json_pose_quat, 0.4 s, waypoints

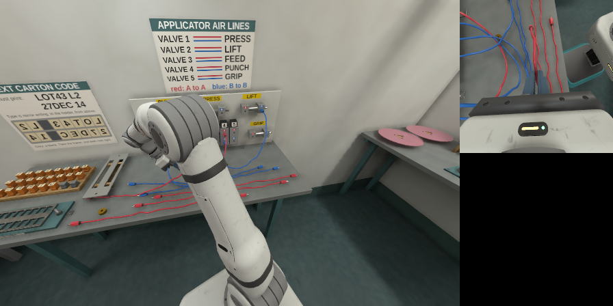R 521 39 146, -21 -57 -79, -94 34 1, 5. Base. Head -29 37. Camera 0 108 601, 70 -39 -60, -49 -87 0
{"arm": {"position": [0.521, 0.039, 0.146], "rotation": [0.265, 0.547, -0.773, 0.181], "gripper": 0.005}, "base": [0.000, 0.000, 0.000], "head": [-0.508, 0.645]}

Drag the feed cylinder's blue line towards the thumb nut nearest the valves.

{"arm": {"position": [0.507, -0.023, 0.101], "rotation": [0.198, 0.577, -0.780, 0.139], "gripper": 0.000}}
